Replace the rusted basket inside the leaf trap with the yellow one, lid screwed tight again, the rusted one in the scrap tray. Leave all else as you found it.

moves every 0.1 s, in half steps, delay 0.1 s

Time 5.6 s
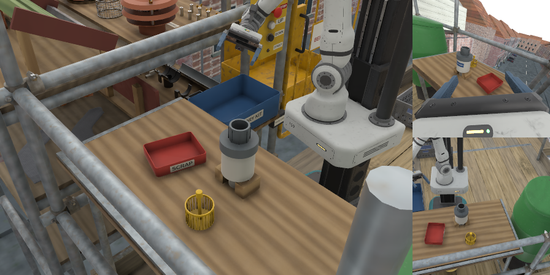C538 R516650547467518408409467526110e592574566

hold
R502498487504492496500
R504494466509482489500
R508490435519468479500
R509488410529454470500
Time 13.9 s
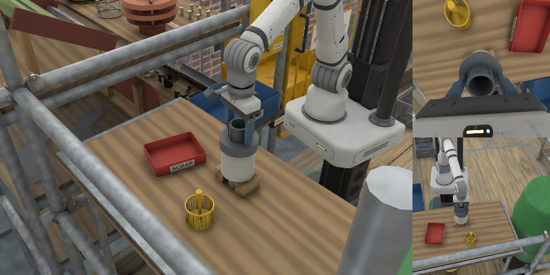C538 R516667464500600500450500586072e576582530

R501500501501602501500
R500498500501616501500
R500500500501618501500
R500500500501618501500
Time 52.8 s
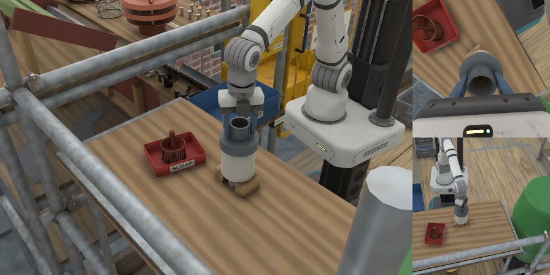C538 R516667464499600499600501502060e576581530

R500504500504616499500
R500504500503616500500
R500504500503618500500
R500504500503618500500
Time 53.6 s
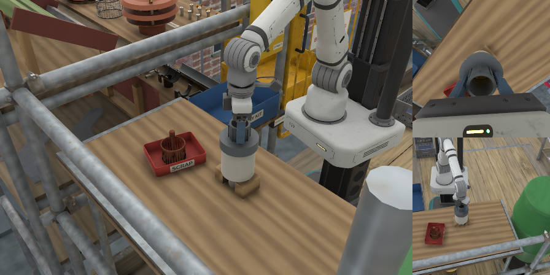C538 R516667463500600498491498400060e576581530

R500504503506616500500
R500504503506616500500
R500504503504616499500
R500504503504616499500
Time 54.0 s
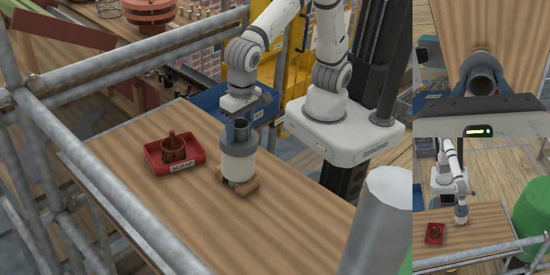C538 R516667463499600498420498440060e576581531

R500504503504616499500
R500504503504614499500
R500504503504598499500
R501504501503578497500
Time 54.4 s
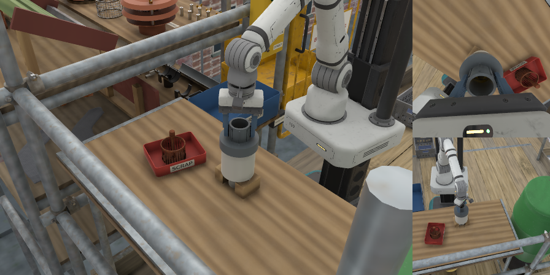C538 R516667463499600498402499518060e576581531

R501502501503546497500
R501502501503518497500
hold
hold
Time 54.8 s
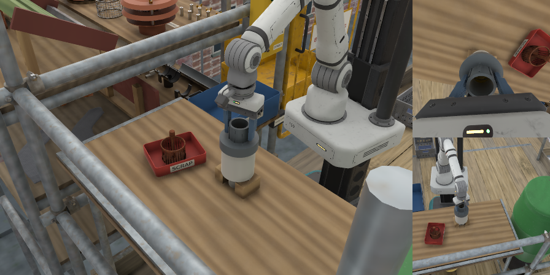C538 R516667463499600499414500552060e576581530

R501504501503500497512
hold
hold
hold
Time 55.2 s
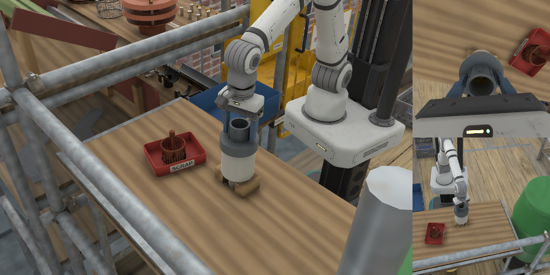C538 R516668464500600500415500552072e576582530

R500498500500496500500
R500498500500478500500
R500498500499452499500
R500498500499420499500
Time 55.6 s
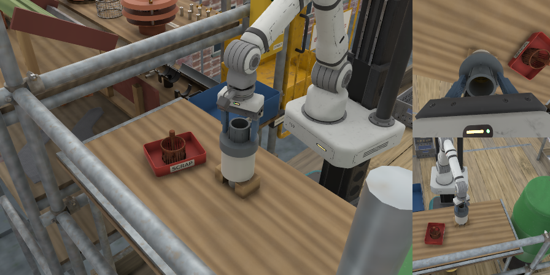C538 R516668464500600500409500542072e576582530

R499500501499396499500
R500500500499384499500
R500500500499382499500
R500498500499382499500
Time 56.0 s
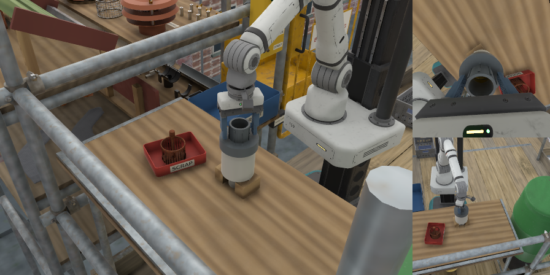C538 R516668464500600500405500469072e576582530

R500498500499382499500
R500498500499382499500
R500500500499382499500
R500500500499382499500
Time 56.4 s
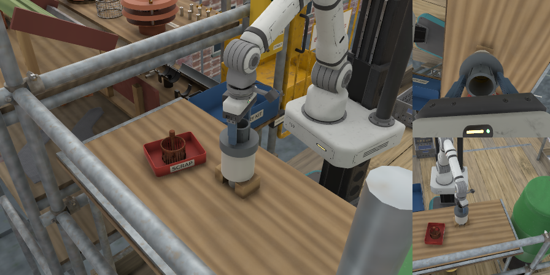C538 R516667464500600500462500408072e576582530

R501500501499380499500
R501498501499380499500
R500498500499382499500
R500500500499382499500
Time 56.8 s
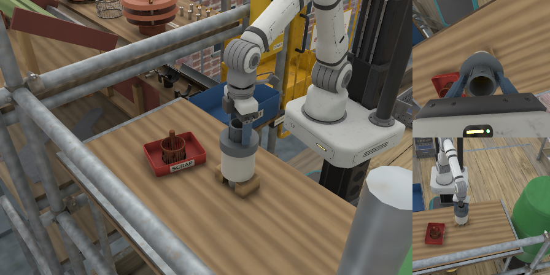C538 R516667464500600499546499411072e576581530

R500500500500382500500
R500498500500382500500
R500498500499384499500
R500500500500400497500
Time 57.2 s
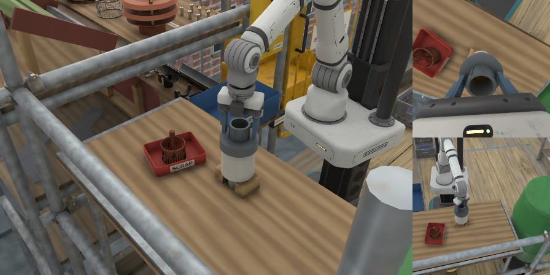C538 R516667464500600500597500477072e576582530

R500500500500420500460
R500500500500454500460
R501500501500484500460
R500500500500498500460
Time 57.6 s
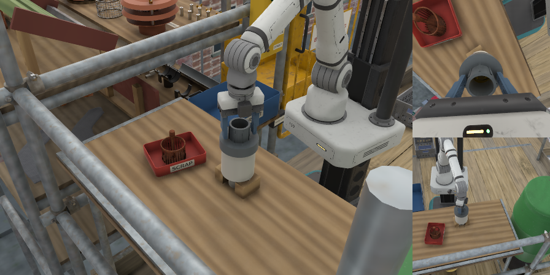C538 R516667464500600500597500524066e576582530

R500500500500500500460
R500498500500500500490
R500498500500504500490
R500500500500524500490
R500500500500550500500
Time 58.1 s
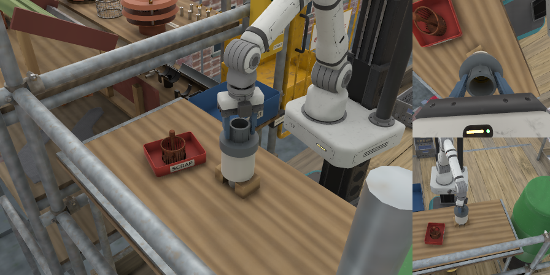C538 R516667464500600500597500524060e576582530

R500500500500580500500
R500500500501604501500
R500500500501616501500
R500500500503618503500
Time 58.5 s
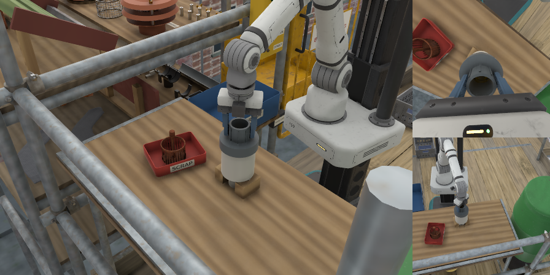C538 R516667464500600499596499471060e576582530

R500500500503618503500
R499500501504618502500
R499500501504618502500
R499500501506618503500
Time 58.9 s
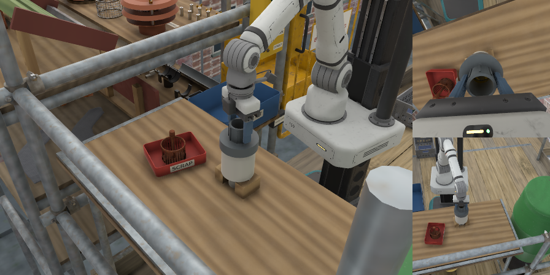C538 R516668464501600498540498408060e576581530

R499500501507618502500
R499500501507618502500
R499500501506618500500
R499500501506618500500
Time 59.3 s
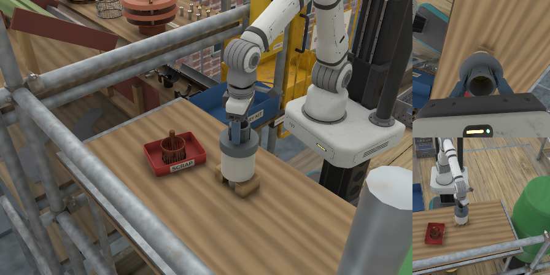C538 R516668463500600498457498410060e576581530

R500500503507618499500
R500500503507620499500
R500500503506620497500
R500500503504616499500
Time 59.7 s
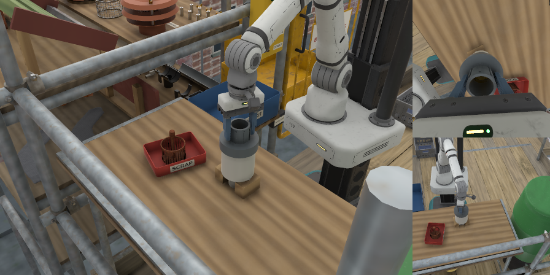C538 R516668463499600498403499475060e576581530

R500500503503600497500
R500500503503580497500
R500500503503546497500
hold
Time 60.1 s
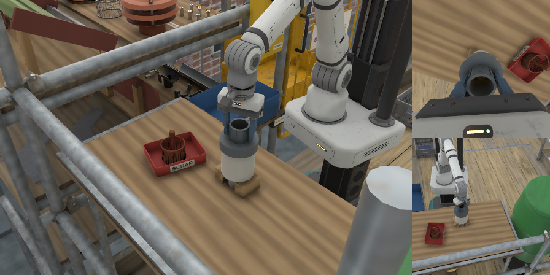C538 R516668463499600499411500545060e576581530

R501500501501502499500
hold
hold
R501500501501500499512
hold
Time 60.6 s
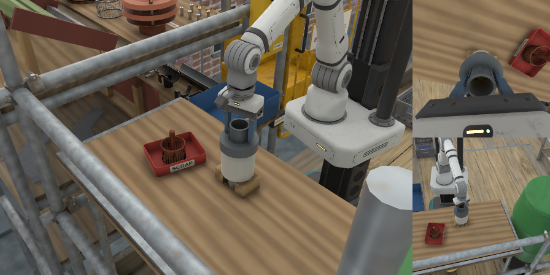C538 R516668463499600499415500552060e576582530

hold
hold
R500500500500496500500
R500498500500480500500
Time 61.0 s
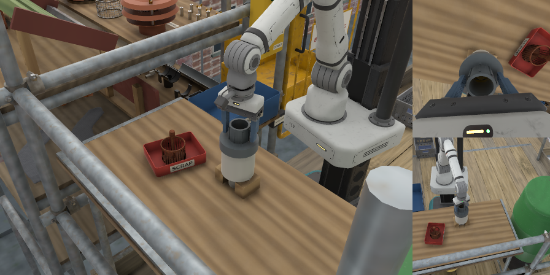C538 R516668464500600500414500552072e576582530

R500498500500458500500
R500500500499430499500
R500500500499408499500
R499500501499398499500
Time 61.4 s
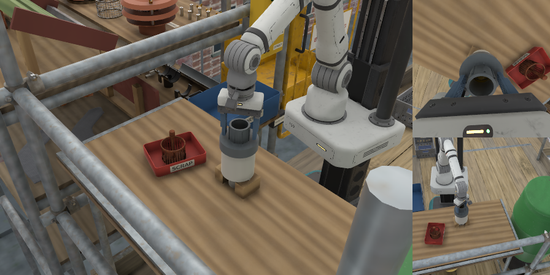C538 R516668464500600500401500516072e576582530

R500500500499394499500
R500500500500392497500
R500498500500392497500
R500498500499392499500
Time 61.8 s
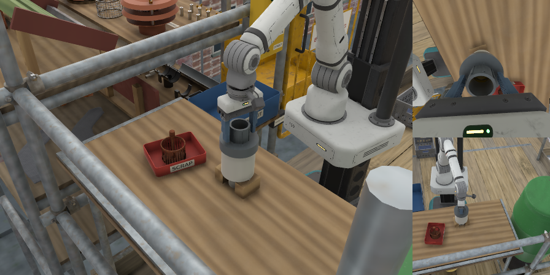C538 R516668464500600500418500442072e575582530

R501500501499394499500
R501500501499394499500
R500500500499392499500
R500500500499392499500
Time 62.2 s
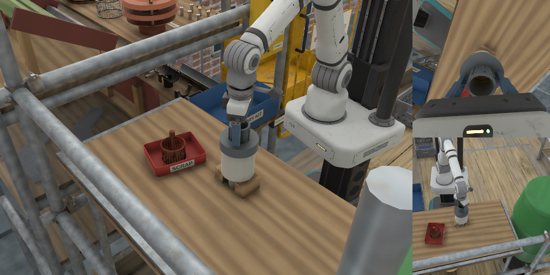C538 R516668464500600500482500402072e575582530

R500500500499392499500
R500500500499394499500
R500500500499396499500
R500498500499410499500
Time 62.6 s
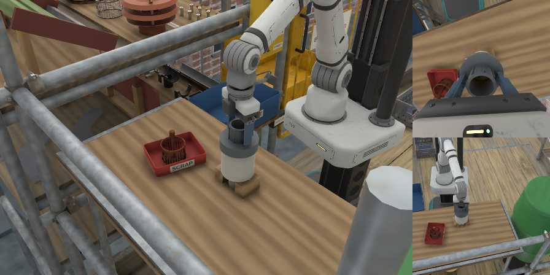C538 R516668464500600500557500418072e575582530

R500498500500430500460
R500500500500462500460
R500500500500486500460
R500500500500498500460
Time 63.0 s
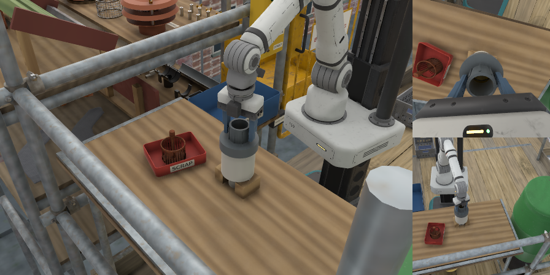C538 R516668464500600500585500448061e576582530

R500500500500500500490
R500500500500502500490
R500500500500504500490
R500500500500522500500
R500500500501546501500
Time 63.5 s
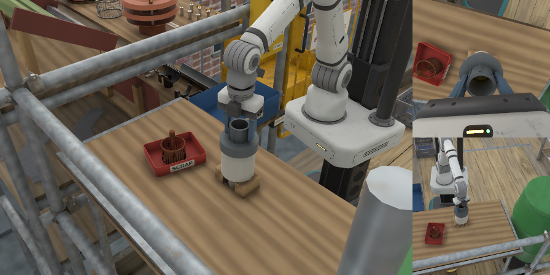C538 R516668464500600500585500448060e575582530

R500500500501574501500
R500500500501598501500
R500500500503608503500
R499500501503612503500
